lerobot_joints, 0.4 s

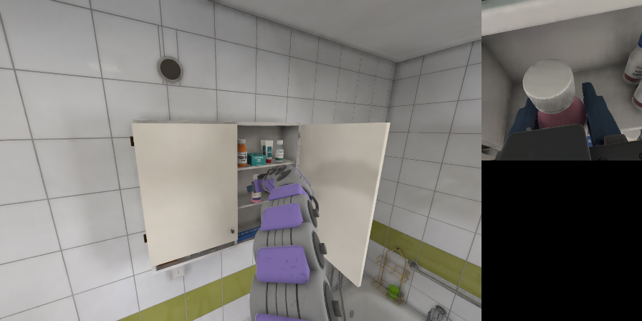R joints 75 6 -12 15 -106 -19 121, 543 -449 850, 85 -25 -45, -28 -96 1, 47. Torso joints 332. Base. Camera 43 75 1131, 74 -65 -20, -66 -75 0
{"j1.pos": 74.8, "j2.pos": 6.2, "j3.pos": -12.2, "j4.pos": 15.2, "j5.pos": -106.3, "j6.pos": -19.1, "j7.pos": 120.8, "grip.pos": 50, "t1.pos": 332.1, "forward.pos": 0.0, "left.pos": 0.0, "turn_left.pos": 0.0}

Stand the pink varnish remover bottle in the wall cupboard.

{"j1.pos": 75.8, "j2.pos": 8.3, "j3.pos": -14.2, "j4.pos": 12.4, "j5.pos": -107.8, "j6.pos": -18.3, "j7.pos": 127.5, "grip.pos": 34, "t1.pos": 332.1, "forward.pos": 0.0, "left.pos": -0.2, "turn_left.pos": 0.0}
